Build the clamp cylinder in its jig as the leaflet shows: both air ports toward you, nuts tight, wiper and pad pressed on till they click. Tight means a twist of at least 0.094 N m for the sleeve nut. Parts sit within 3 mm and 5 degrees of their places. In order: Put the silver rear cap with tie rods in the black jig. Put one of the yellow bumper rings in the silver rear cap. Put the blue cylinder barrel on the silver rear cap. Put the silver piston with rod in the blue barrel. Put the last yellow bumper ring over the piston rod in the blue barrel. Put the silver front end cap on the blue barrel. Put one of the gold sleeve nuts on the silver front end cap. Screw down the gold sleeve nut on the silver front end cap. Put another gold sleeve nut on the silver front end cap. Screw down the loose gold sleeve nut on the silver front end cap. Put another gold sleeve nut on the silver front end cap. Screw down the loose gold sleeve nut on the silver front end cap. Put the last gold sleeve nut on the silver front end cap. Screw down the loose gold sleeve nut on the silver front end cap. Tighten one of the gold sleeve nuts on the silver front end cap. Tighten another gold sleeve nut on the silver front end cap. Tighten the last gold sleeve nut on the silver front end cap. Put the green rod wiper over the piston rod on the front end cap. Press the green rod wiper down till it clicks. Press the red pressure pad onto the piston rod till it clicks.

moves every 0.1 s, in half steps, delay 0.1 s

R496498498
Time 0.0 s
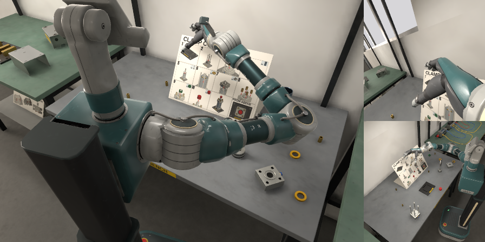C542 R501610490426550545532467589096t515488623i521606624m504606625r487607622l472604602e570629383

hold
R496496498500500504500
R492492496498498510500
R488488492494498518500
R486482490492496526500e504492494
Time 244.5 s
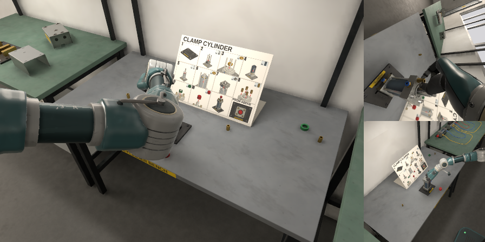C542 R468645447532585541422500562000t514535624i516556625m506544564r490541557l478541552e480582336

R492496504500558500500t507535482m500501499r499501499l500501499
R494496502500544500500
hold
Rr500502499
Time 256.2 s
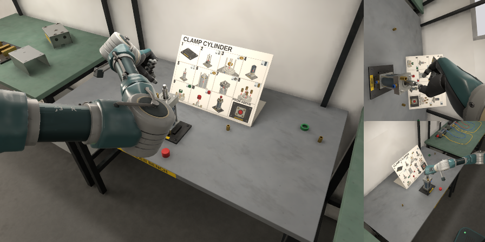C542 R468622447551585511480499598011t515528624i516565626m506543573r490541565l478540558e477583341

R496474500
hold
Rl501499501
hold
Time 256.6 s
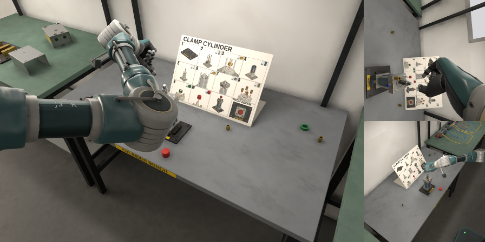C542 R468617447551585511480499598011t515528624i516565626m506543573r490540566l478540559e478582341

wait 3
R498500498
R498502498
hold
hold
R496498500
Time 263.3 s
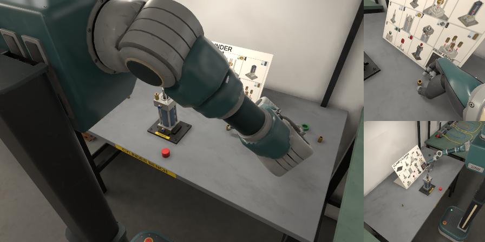C542 R541684444454588510520499598020t515522624i515571626m506543575r490540566l479539560e546607342

R490520500500498498500
R494512500
hold
hold
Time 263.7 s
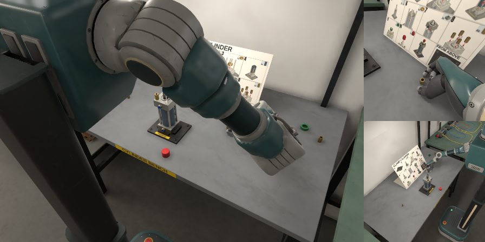C542 R539687445455589509519499598020t515522624i515571626m506543575r490540566l479539560e543609344

hold
Rt500505500i500494500
hold
Rt500505500i500493500
Rt500504500i501493500
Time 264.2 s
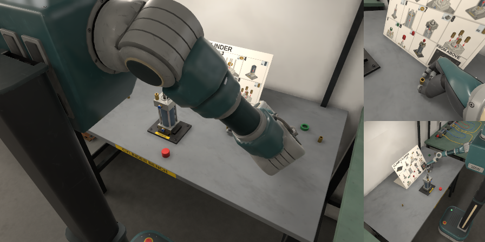C542 R540687445455589509519499598013t515526624i515566626m506543575r490540566l479539560e543609345

Rt500504500i501493500
Rt500504500i501493500
Rt500504500i501493500
Rt500504500i501493500
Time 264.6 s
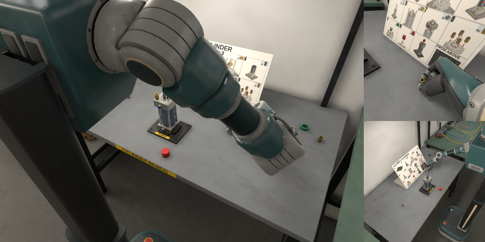C542 R540687445455589509519499598004t515531624i516558626m506543575r490540566l479539560e543609345

Rt500501500i500496499
Rt501506498i501493497m500500499r500500499l500500499
Rt501511497i502490496m500500497r500500497l500500497
Rt501513496i502489496l501500497
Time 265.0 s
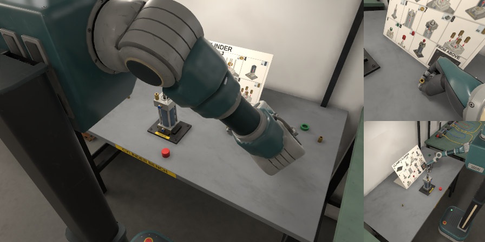C542 R540687445455589509519499598003t515531625i516555626m506543574r490540565l479539559e543609345

Rm500500497r500500497l501501497
Rt501512496i501487495m500500497r500500497l501501497
R496494500m500500497r500500497
R496490500
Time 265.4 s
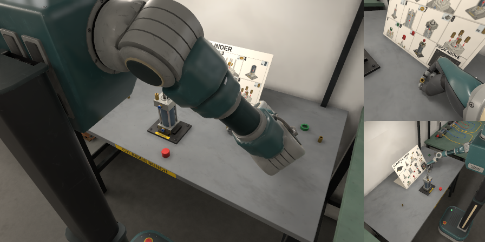C542 R540687445455589509519499598002t515533624i516555626m506543570r490540561l479540555e543609345

R498476500m500500497r500501497l500500498
R498460500
R498452498t502512497i502488496m500500497r500501497l500500498
R498456498
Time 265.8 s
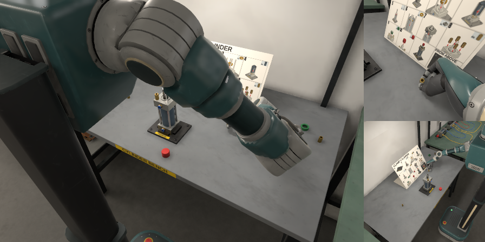C542 R540682445455589510519499598002t515532624i516555626m506543567r490541558l479540553e545607343

R496470500m500500497r499501498l500501499
R496484500
hold
Rm500501499r500502499l500501499
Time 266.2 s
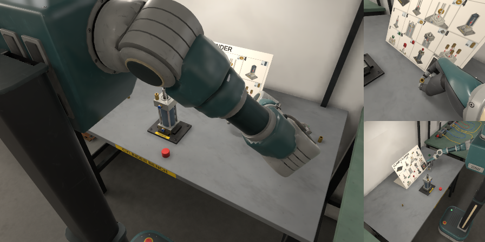C542 R540677445455589509519499598002t515532624i516555626m506544563r490543556l478541551e548605341

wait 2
R494488500500498500500
R488474502500496500500
R476454504500490500500
R462440505500482500500
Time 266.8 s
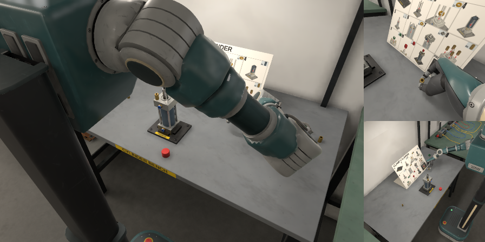C542 R539675445455589509517499598002t515532624i516555626m506545563r490543555l478542551e549604340

R444426511500472500500e522476512
R426420513500464500500e522476524
R414422515500458502500
R406426516500454502500
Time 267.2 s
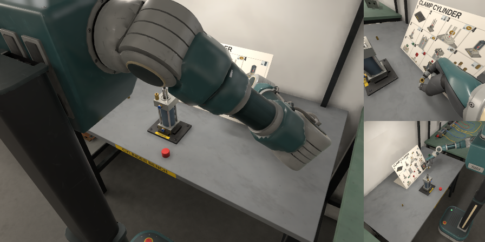C542 R526659446454589499496499600002t515532624i516555626m506545563r490543555l478542551e553599344

R398434518500452502500
R394438518500450502500
R392446518500448502500
R394452518500448502500
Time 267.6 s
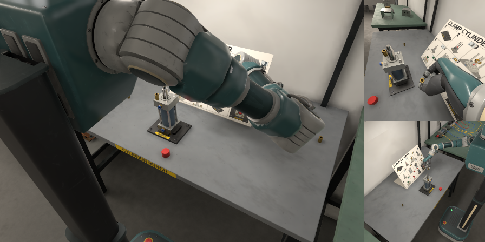C542 R506647449456588484463499593002t515532624i516555626m506545563r490543555l478542551e551599357

R402466516500454502500
R416474513500462502500
R438486507500472500500
R460492505500482500500
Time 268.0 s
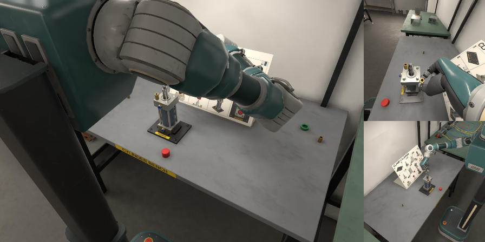C542 R488640452462588471437498578002t515532624i516555626m506545563r490543555l478542551e545599371

R480498502500490500500
hold
hold
hold
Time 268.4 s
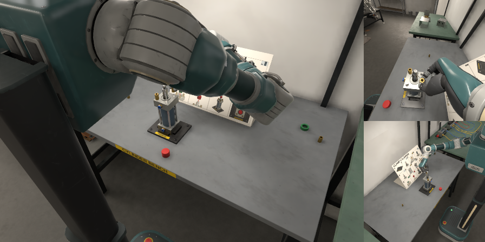C542 R485640452464588469432498573002t515532624i516555626m506545563r490543555l478542551e544599373

R498504498
R498508498502502502500
R498512498
R498514498504500502500
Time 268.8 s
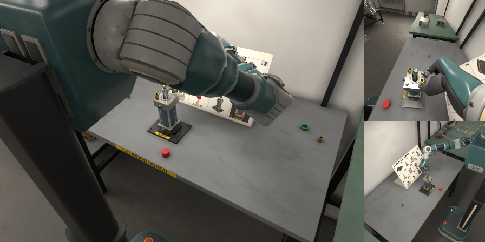C542 R485641452463588470433497574002t515532624i516555626m506545563r490543555l478542551e544599373

R498514500
R498514500
R496510500
R496506498
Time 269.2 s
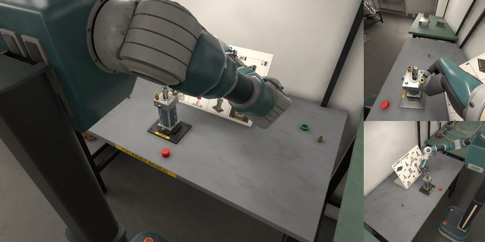C542 R485644452462588471433495574003t516532624i516555626m506545563r490543555l478542551e543601372

hold
hold
R500502498500534500500e517504462
R502502494500566498500
R502502490500586498500
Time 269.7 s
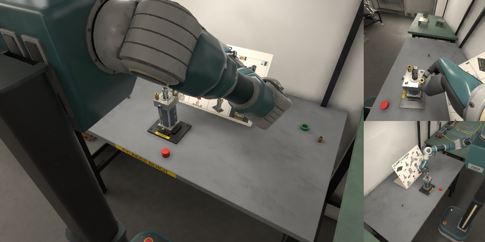C542 R485644452459588476443496582003t516531625i516554626m506545563r490543555l478542551e546601365

R500502490500586500500
R498502492500586502500e473546420
R496502492500586500500e441564425
R494502492500586500500
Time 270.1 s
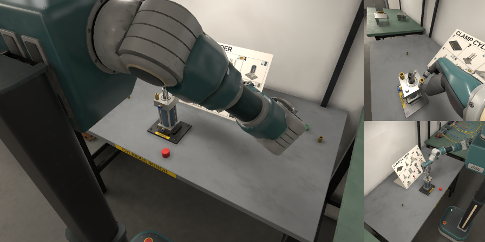C542 R486644452452588502498496600002t516532624i516555626m506545563r490543555l478542551e542609349

R492500492502588498500
R492500492502588498500
R492500494500584500500
R494500496500556500500
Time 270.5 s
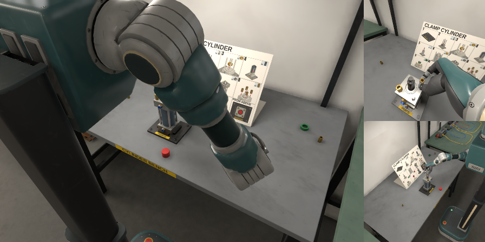C542 R487644451462588529554496584002t514532624i516555626m506545563r490543555l478542551e518623340

R496500498
hold
hold
hold
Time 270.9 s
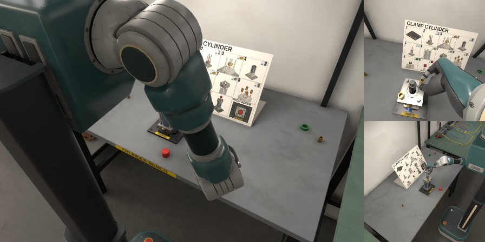C542 R487644450467588535568496573002t514533624i516555626m506545563r490543555l478542551e513625340

R496500500500488498500t501506499i501494498
R496500500498470498500t499500500i500499500
R498500502498446498500t500499500i500501500e594464516
R498500506496426500500t500498500i500501500
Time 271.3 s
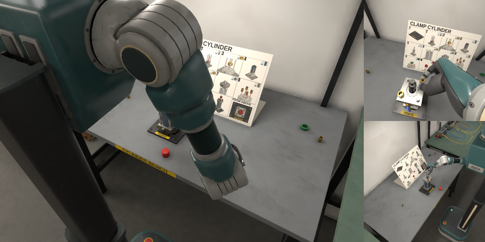C542 R486644450464588530557496582004t514532624i516558627m506545563r490543555l478542551e522622341

R500500506496412500500t500497500i500501499
R498498506496406500500t500497500i500501499
R498498506498406498500t500496500i499507499m500500503r500498504l500499503
R498496508498406498500t501498500i499507499m500500505
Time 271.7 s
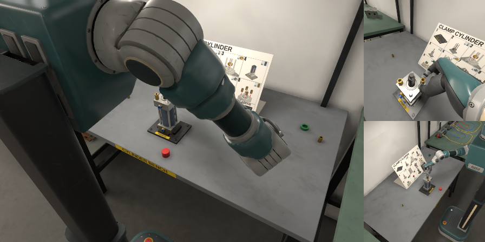C542 R486644451455589502501498600008t514529624i516560626m507545563r490543556l478542551e544607353

R496496508498406498500t501501500i499504500m500497506r500498507l501498506e525448590
R494494508498408498500m500499506r500500504l500499504
R490494506500430500500i500498500m500500505r500500504l500500503
R494494502500464500500l500500502
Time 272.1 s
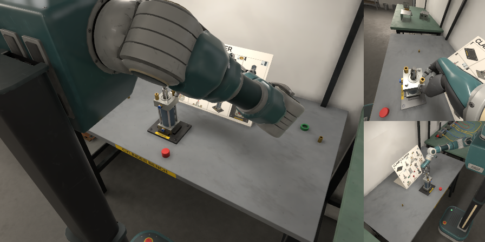C542 R486644451463590478448500585010t515529624i515566626m507542570r490541562l478539556e547600367

Rm500500502r500500502
R498500496500498500500m500500502r500500502l501500501
R498500498l501500501
Rr500499501
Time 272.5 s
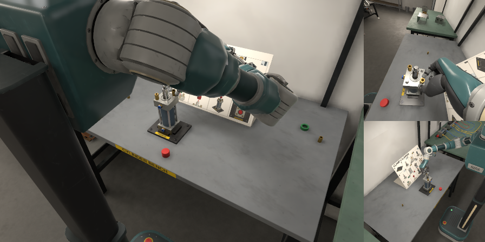C542 R485644451467590472434499575009t515529624i515564625m507543574r490541565l478540558e546598371

R496500502500502500500t500504500i500496500
R496500500500506500500t500505500i500495500
R498500498500514498500t500505500i501495500
R500500496500540498500t500500499i501494500
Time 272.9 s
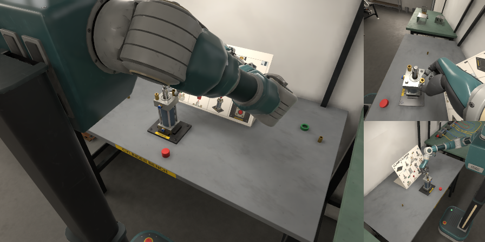C542 R485644452466590473436499577005t515532625i516560626m507543574r490540566l479539559e546599370

R500500494500568498500t500499500i501494500
R500502490500586500500t500506499i500496499
R498500490500592500500t501511498i501493497m500500497r500500498l500500499
R496500490500594500500t502513496i502489495r500500497l500500497e453562427
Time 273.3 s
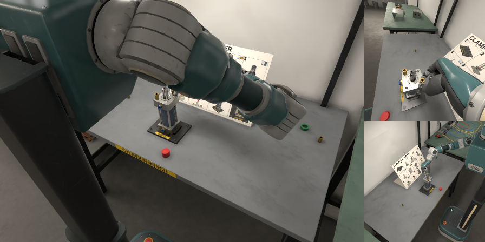C542 R486644451459590487470500596003t515532625i516557626m507543574r490540566l479539559e548601360

R496500492502594498500m500500497r500500497
R494500494502598498500t502510497m500500497r500500497l501501498
R494498494500602498500m500500497r500500497l501501498
R494498494500602500500m500500497r500500497l501501498
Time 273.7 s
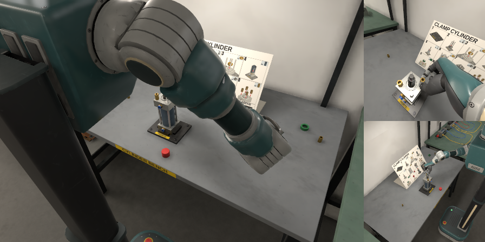C542 R486644451459590515534500594001t514535624i516558625m507543570r490540562l479540556e535615347

R492500494500596500500e366552504
R494498496500568498500m500500497r500501497l500500498
R494498498500534498500
Rt503510497m500500497r500501498l500500498
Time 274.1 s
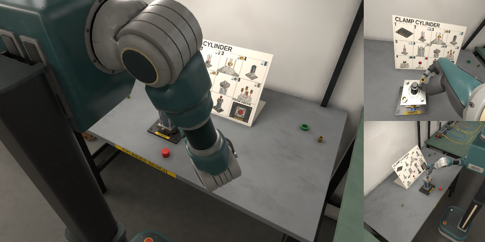C542 R486644450476590537584500554001t514535624i516558625m507544566r490541559l479541553e509626346

hold
Rt503509497i501490496m500501498r499501498l500501499
R498500500500496498500t502506499i501494498r500501499
R498500500500484498500t500501500i500499500m500500501r500500501l500500501
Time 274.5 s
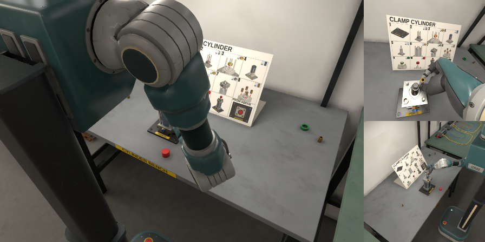C542 R486644450477590537585500553001t514534624i516558625m507544564r490542557l479541552e509626346

R500500502500466500500t500499500i500501500l500499501
R502500504498440500500t500499500i500501500
R502502506498420500500t500498500i500501500e616454500
R502500506500406500500t500498500i500502500
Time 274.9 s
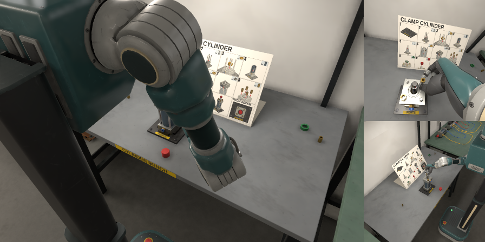C542 R486644451468590528565500576004t514533624i516560626m507544565r490541558l478541553e524621346

R502500506500400500500t500497500i500503500
R500498506500400502500
R498498506500404502500i500502500
R498498508500406502500i499501500m500500502r500500502l501499502
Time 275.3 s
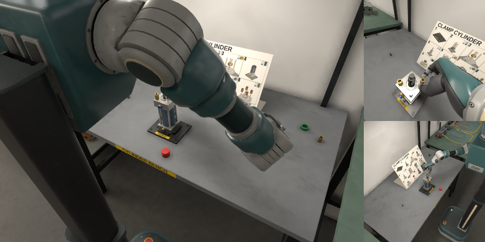C542 R486644451457590502504500600008t514530624i516563626m507544565r490541558l478541553e546605354

R496498508500406502500t501500500i499501500l501498503
R494496508500402502500m499499507r500499506l500499505e496462594
R490496506500396502500m499500506l500500504e468476605
R488496506500394502500r500499504
